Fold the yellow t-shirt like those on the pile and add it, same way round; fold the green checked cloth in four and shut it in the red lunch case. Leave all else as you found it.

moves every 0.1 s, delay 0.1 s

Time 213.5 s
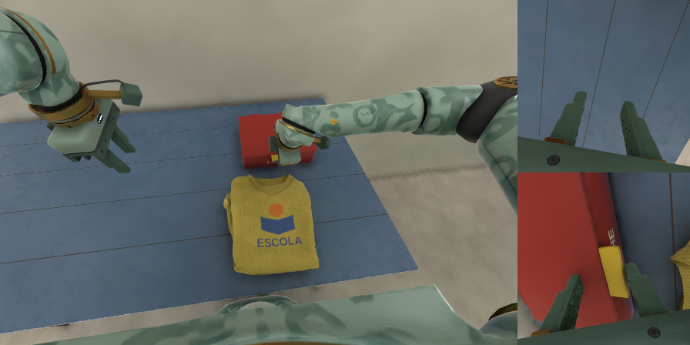C554 R519611349495589545511546412049e591544309 L433578313498599510512510401040e376533265 E493554

R500503499
R500503500
R500504500499500500500
R500504499
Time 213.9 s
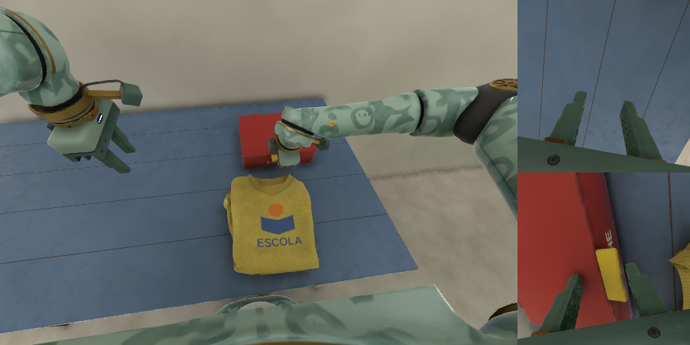C554 R519613349495589545511545411049e590545309 L433578313498599510512510401040e376533265 E493554

R500503499
R500503499
R500504499499500500500
R500506499
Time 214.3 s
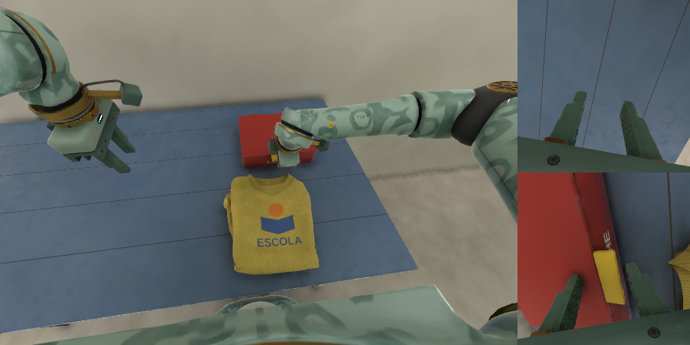C554 R519614349495589544511545411050e590546310 L433578313498599510512510401040e376533265 E493554

R500507500
R500500500500500500500
R500500500499500500500
hold
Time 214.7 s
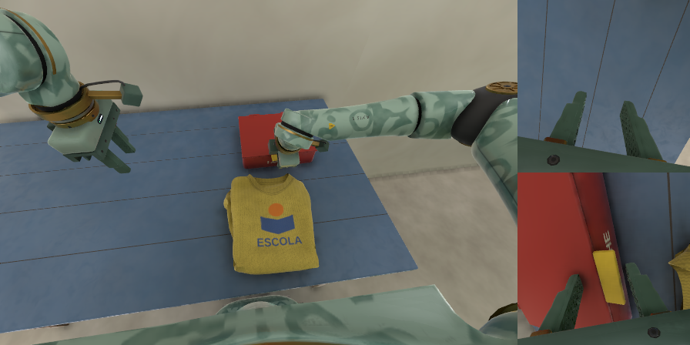C554 R519613349495589545511545411049e590546309 L433578313498599510512510401040e376533265 E493554

hold
hold
hold
R500496496499500500503
R501490493
